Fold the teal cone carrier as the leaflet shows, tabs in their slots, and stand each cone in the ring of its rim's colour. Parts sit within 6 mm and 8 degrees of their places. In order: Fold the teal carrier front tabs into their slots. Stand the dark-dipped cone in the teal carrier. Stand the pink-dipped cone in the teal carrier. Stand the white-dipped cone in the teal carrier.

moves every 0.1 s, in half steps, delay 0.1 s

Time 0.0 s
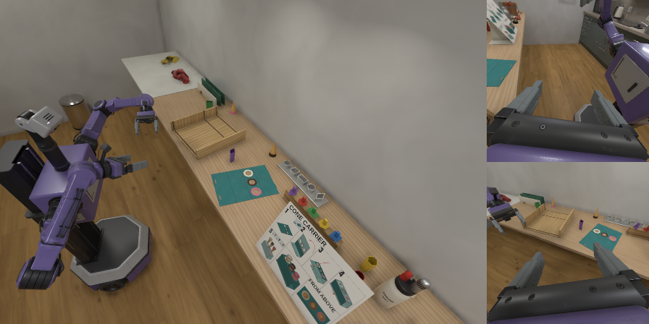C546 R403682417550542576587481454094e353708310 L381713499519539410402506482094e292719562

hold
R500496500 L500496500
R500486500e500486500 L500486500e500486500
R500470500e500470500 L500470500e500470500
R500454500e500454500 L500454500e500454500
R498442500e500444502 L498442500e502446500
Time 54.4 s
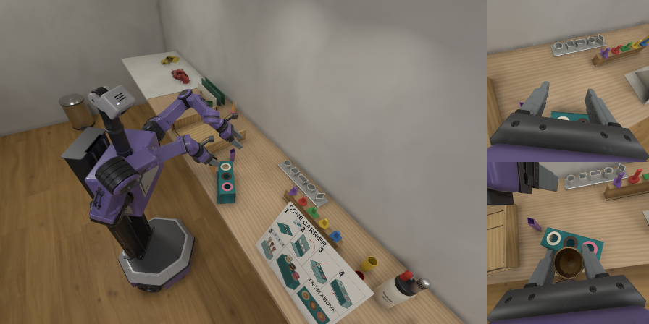C546 R482708447553577536556500417050e420636356 L513704480569572505507500400070e432682547

R545522529
R563530540504502498500
R573540547
R570548546503502497500
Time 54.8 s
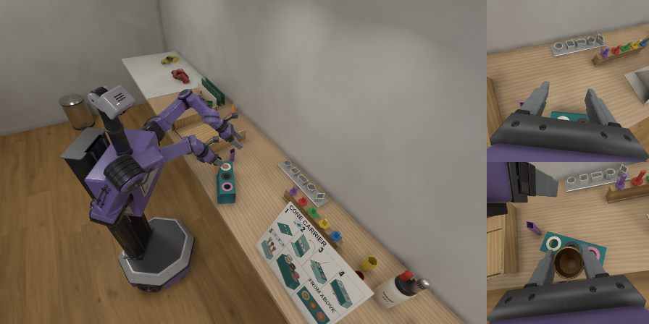C546 R488712452554576536555501417050e425639362 L513704480569572505507500400070e432682547

R551562532
R528574520
R512584508
R503588503e504514550
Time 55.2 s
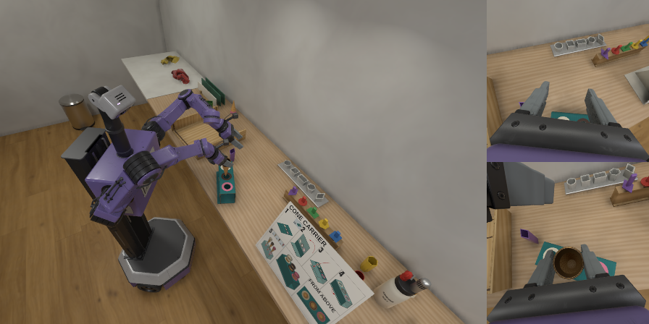C546 R499722458555575536555501416050e431644372 L513704480569572505507500400070e432682547

R500580500e503514547
R499570498e507516536
R499552498e510516522
R499538498e512514512
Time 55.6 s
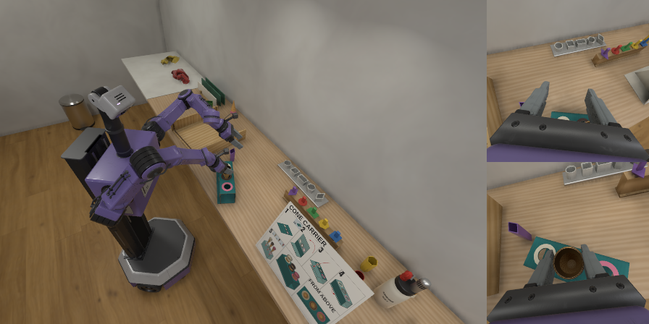C546 R499737459555575537555501416050e432647381 L513704480569572505507500400070e432682547

R499522498
R500510500
R500504500
hold
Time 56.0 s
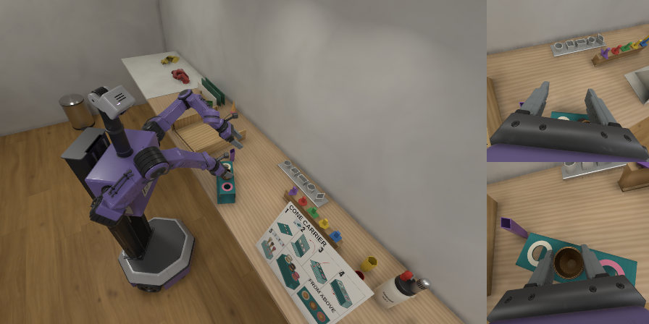C546 R499742458555575537555501416050e434648382 L513704480569572505507500400070e432682547

hold
R500500500500500500506 L497486493498504501500
L489472485498506501500
L483454477498508501500
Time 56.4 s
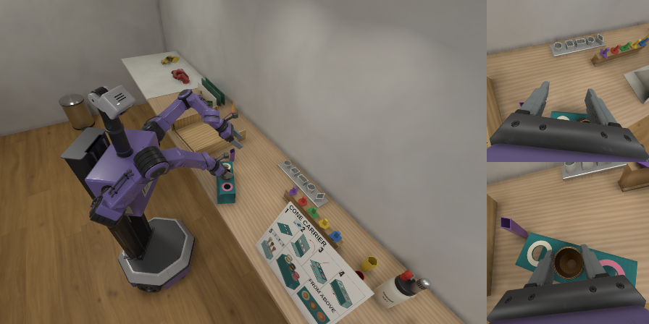C546 R499742459555575537555501416050e434649383 L513704479569572504506500400070e432682547

R497496499 L479450476500510500500
R491484495 L485460480
R484466489 L491478489
R477444482501500502500
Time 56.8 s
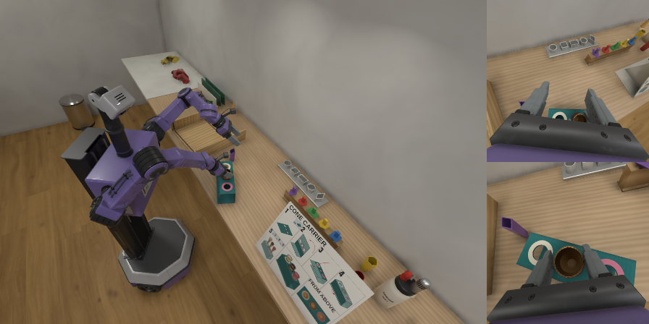C546 R498740458555575537555501416056e434648382 L510695475569572500501500400070e432679546

R476430469
R488420453502496506500
R506420439504492509500
R528422423504488514500
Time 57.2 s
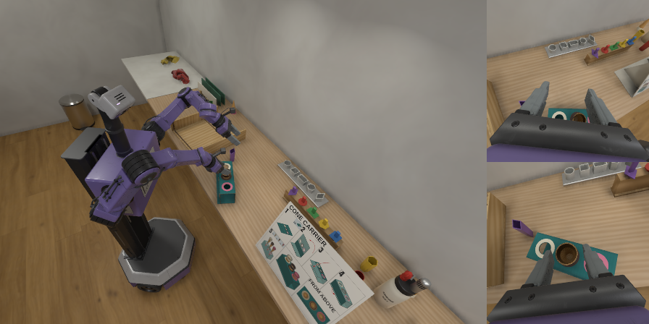C546 R495730454554575537555502416056e430643371 L510695475569572500501500400070e433679546

R540424411505486515500
R544428400505488515500
R544432394505494511500
R538440386502508504500 L498498501
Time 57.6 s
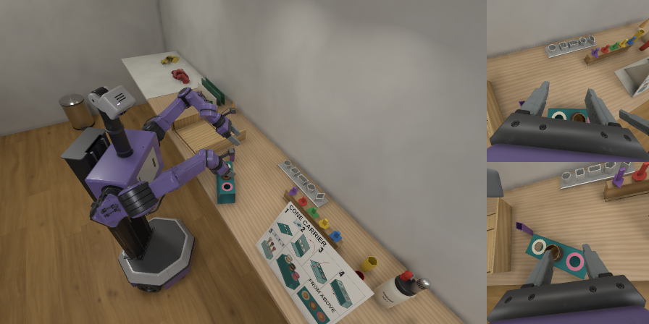C546 R501714436544579544561510421056e435650346 L510695475569572500500500400070e433679546

R533446379498520496500e459508424
R528452373496530491500
R527454366495534489500
R526456364494536487500
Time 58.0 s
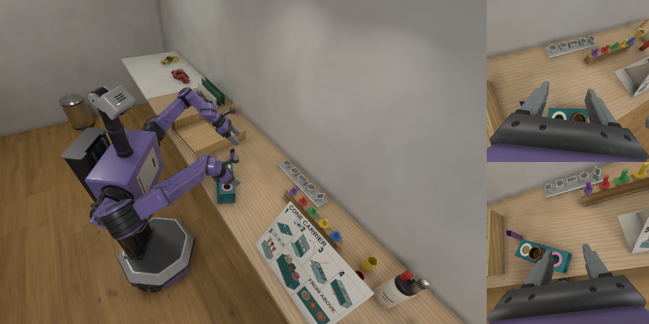C546 R507705415550578538551508415056e429652330 L510694475569572500500500400070e433679546

R526456364494538487500
R525460372494536487500
R523462381495534489500
R518472410496526491500
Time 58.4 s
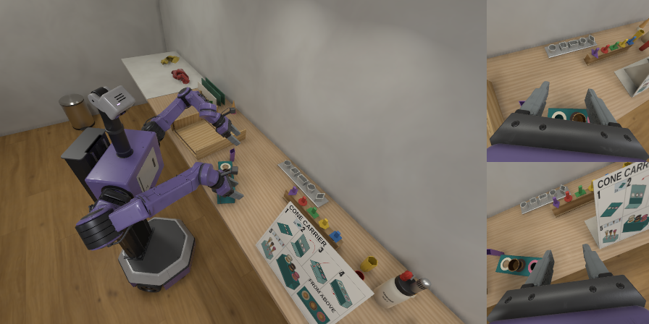C546 R512697391563574524532503405056e417651322 L510694475569572500500500400070e433679545

R511480441498518494500
R507490471
hold
hold
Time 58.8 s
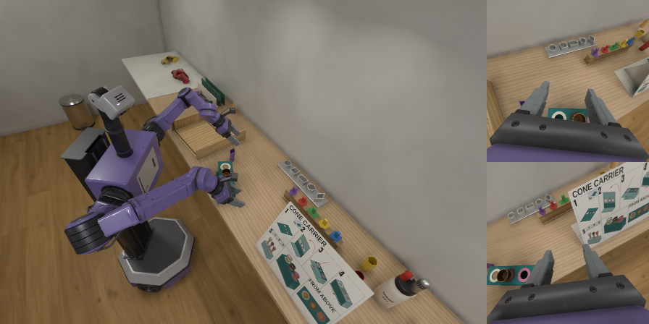C546 R514694381567572517523501403056e412651319 L510694475569572500501500400070e433679545

hold
hold
R499496498 L500496500
R500486500e503490497 L500486500e502488499
R500472500e503474497 L500472500e501472502
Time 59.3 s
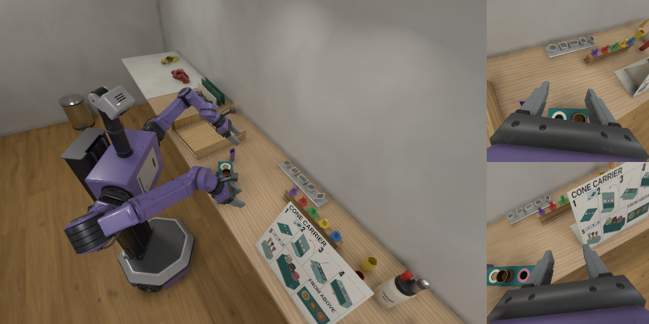C546 R514693381567572516523501403056e412651319 L510694475569572500501500400070e433679545

R500456500e504458498 L500454500e500456500
R498442501e500450500 L498442501e500448500
R498436501e499446503 L498436501e501446497
R500442500e499448503 L500442500e502448499
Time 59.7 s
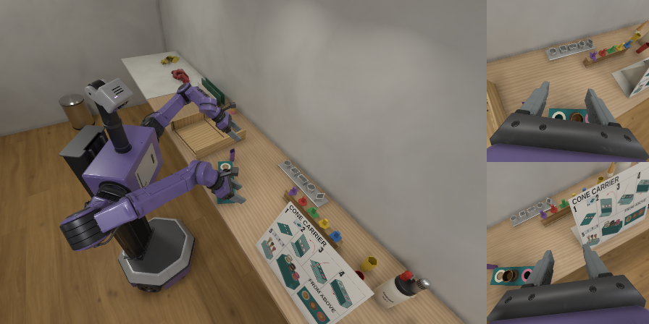C546 R514686381567572516523501403056e412645318 L510687475569572500501500400070e433672545

R500448500e500450500 L500448500e500450500
R500452500e500450500 L500452500e500450500
R500450500e500450500 L500452500e500450500
R499450498e500450500 L500450500e500450500
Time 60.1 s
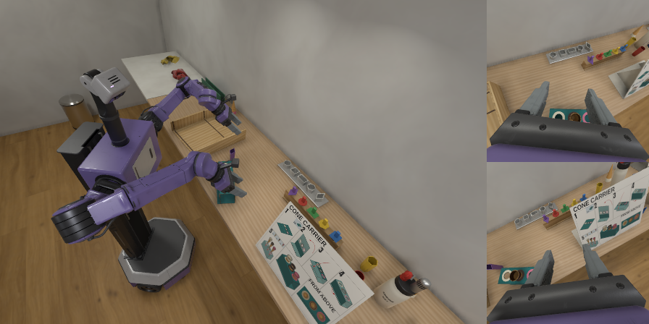C546 R514676381567572516523501403056e412635318 L510677475569572500500500400070e433663545

R500450500e500450500 L500450500e500450500
R500452500e500450500 L500450500e500450500
R500458500e502452499 L500456500e500452500
R500468500e502456499 L500468500e499458503
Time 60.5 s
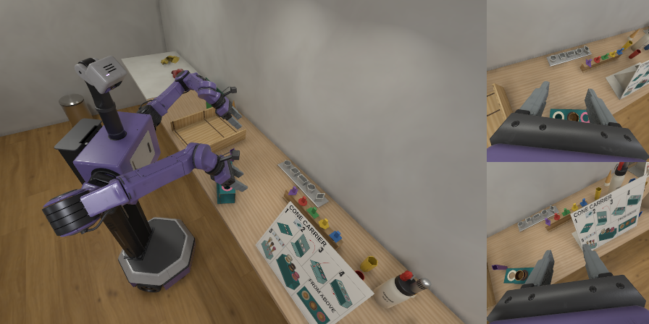C546 R514667381567572516523501403056e412626318 L510668475569572500501500400070e433654545

R500482500e502472499 L500484500
Re502488499
hold
L500498500
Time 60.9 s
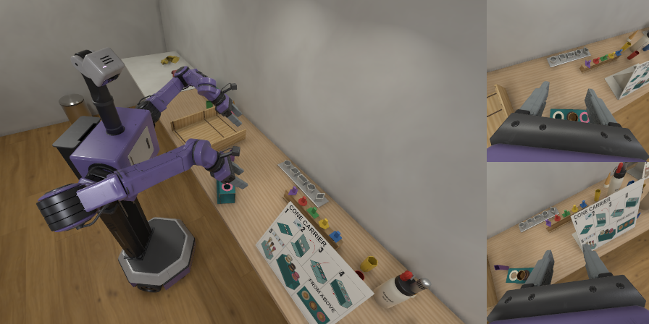C546 R514663381567572516523501403056e413620318 L510664475569572500501500400070e433648546

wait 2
B499500503
B495500512
B490500525
L495498504 B485499538
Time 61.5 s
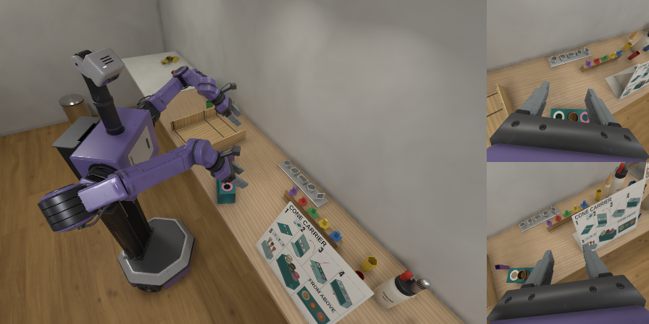C546 R514663382567572517523501403056e413621319 L509664476569572501501500400070e430648546

R494496507 B480499549
B476499558
B473498565
L498498501 B471498572
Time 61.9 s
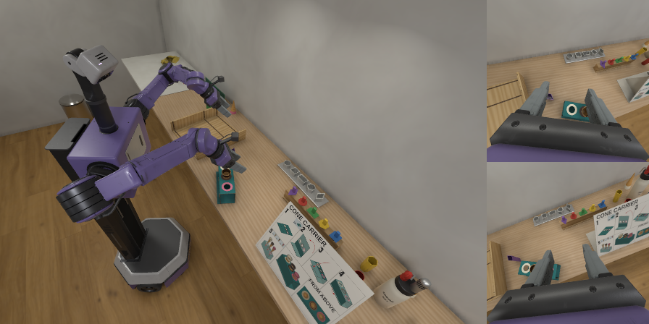C546 R511663403564572526537501407056e420620325 L492664496568572511516500401070e405648553

L498498500 B470498575
R498498500 B469498575
B470498575
B471498571
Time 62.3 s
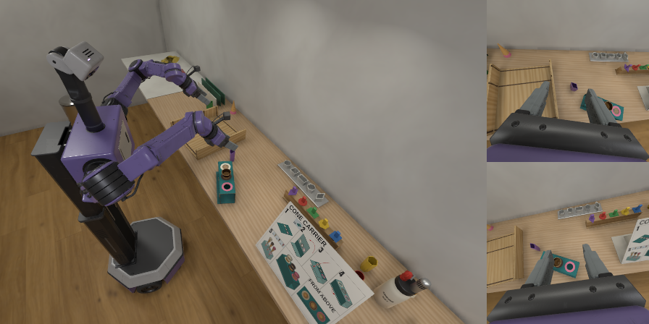C546 R499663434557572540557501418056e428620338 L461664520564572526537500407070e363649557

B474498565
B477499556
B481499546
R505502497 B486499535
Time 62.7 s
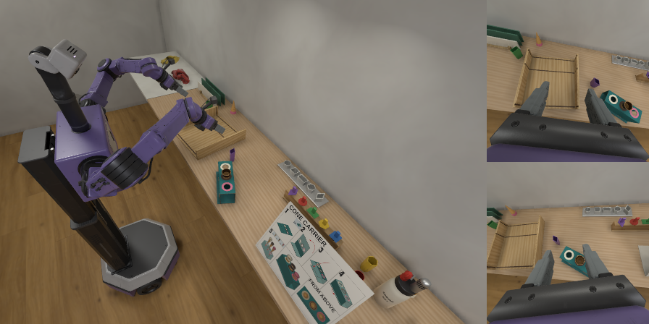C546 R484663458548572550572501430056e433620350 L429664535558572538555499416070e326649552

L505500497 B491499524
L506502499 B496500511
R505502497 L507502498 B501500506
R505502497500500500500 L506502500 B505500511
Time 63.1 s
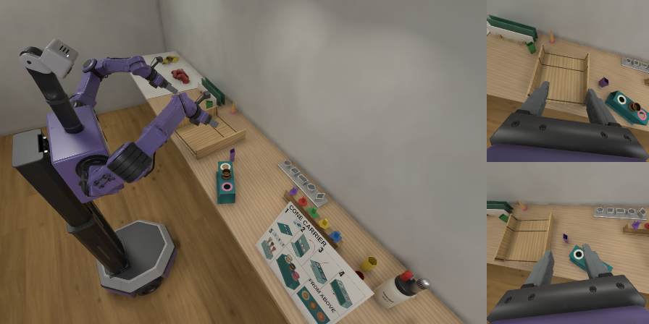C546 R476663466544572554577501436056e435620355 L416664538555572542561499421070e313648548

B509500523
R501500504 L499500504 B512500533
B516500542
B519501550
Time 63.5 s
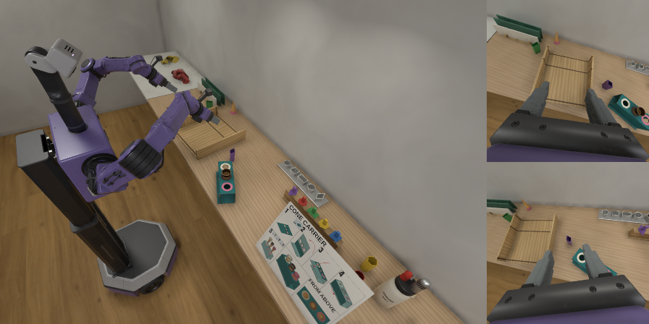C546 R477663475541572556580501440056e441620362 L413664544553572545565500424070e309648548

R499500504 B522501558
L499502502 B524501563
B526501568
B528502575
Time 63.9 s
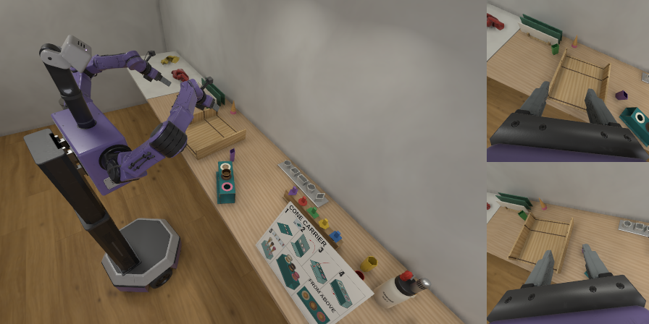C546 R473663502532572562589501454056e455620385 L399664560545572553576500436070e295648547

B530502580
R498500503 L498500503 B532502583
B533503584
R499500502 B533503586
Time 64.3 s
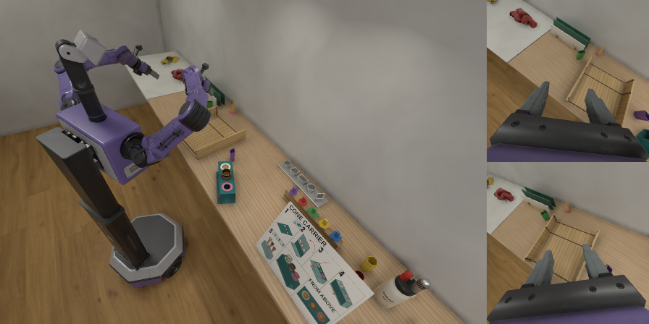C546 R460663539517572567597501475056e469620420 L375664578532572562589500454070e277649542

B532503584
B532503582
B531503579
B530503575
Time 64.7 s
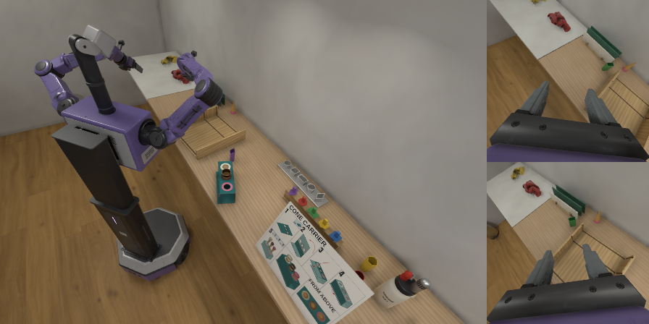C546 R437663575500572569600501500056e475620462 L344664592516572568598500478070e258649532

B528502570
B526502564
B523502558
R501498497 B520502551
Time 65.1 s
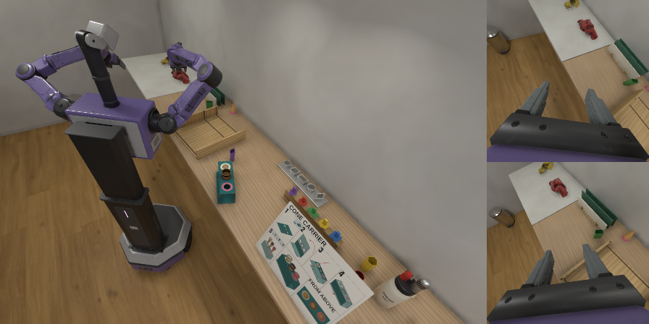C546 R410663600485572568598501521056e472620498 L316664597501572569600500499070e245649520

L501498497 B517502542
R503498497 B514501534
B510501525
R505500496 L504498499 B506501517
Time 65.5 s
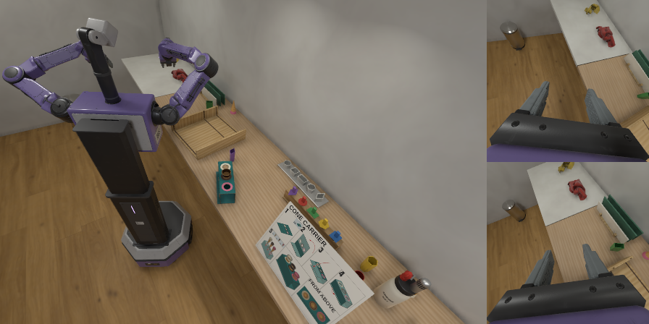C546 R392663612477572565594500533056e466620520 L299664597492572569599499512070e238648512

R505498496 B503501509
L503498497
hold
hold
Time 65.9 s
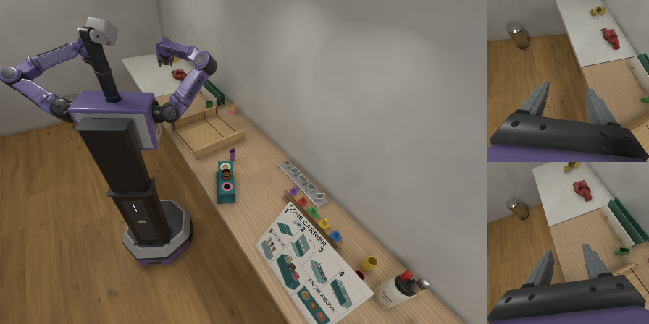C546 R387663615474572564593500537056e465620525 L294664597489572569599500516070e237648510

hold
R513510503500502500500 B500500500
R529520507500506500500
R559540514500514500500
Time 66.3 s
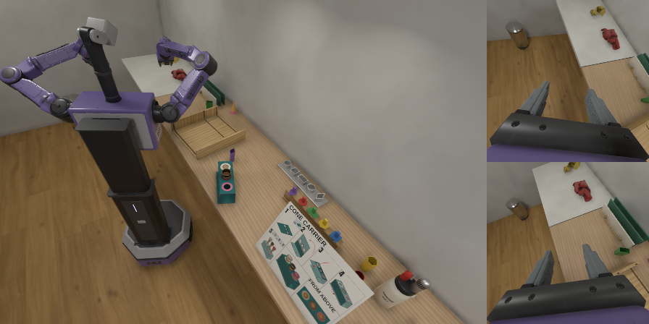C546 R387663615474572564593501537056e465621525 L295664597489572569599500516070e237648510

R586556521500518498500
R604570525500522498500
R611576529500524498500e541538491
R613578529500526498500
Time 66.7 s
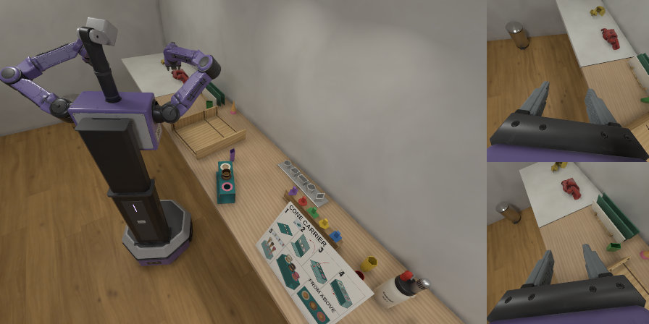C546 R401672619481572566596500528056e470624523 L295664597489572569599500516070e237648510

R613578529500526498500
R612578527500526498500
R614578526500526498500e532542496
R614578526501526498500
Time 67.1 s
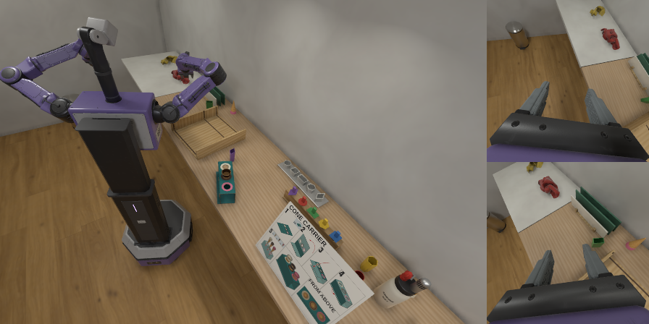C546 R421686624492572568599500513056e477631522 L295664597489572569599500516070e237648510

R614578526500526498500
R612578525500524500500
R610580525498524500500e517538508
R608582526498524500500e513538511
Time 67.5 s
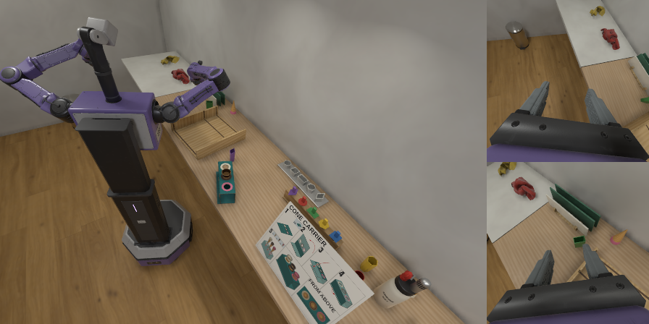C546 R441700629503573569600499497056e481639522 L295664597489572569599500516070e237648510

R608582526496526501500e507534519
R610582525496524501500
R608582526496524501500
R607584524496524501500
